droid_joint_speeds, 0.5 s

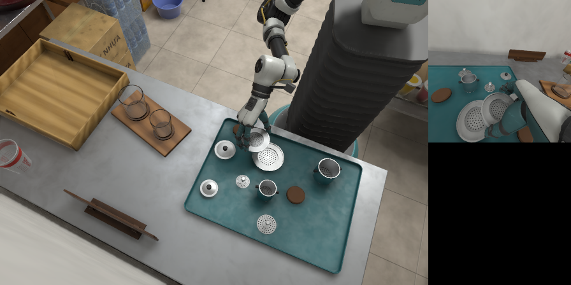R joints -14 32 121 10 -59 68, 429 -338 85, 32 34 -88, 77 -64 4, 88, tips 17 1 126, 23 104 125, 0 105 126, -10 40 66, -22 39 60. Torso joints 379. Base. Camera 902 -380 943, -44 -10 -89, -21 98 0

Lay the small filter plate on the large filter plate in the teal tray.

[0.03, -0.20, -0.11, 0.07, 0.09, -0.35, 0.24, 0.000, 0.000, 0.000, 0.000, 0.000, 0.000, 0.000, 0.000, 0.000, 0.000, 0.000, 0.000, 0.000, 0.000, 0.000, 0.000, 0.000, 0.000, 0.000]
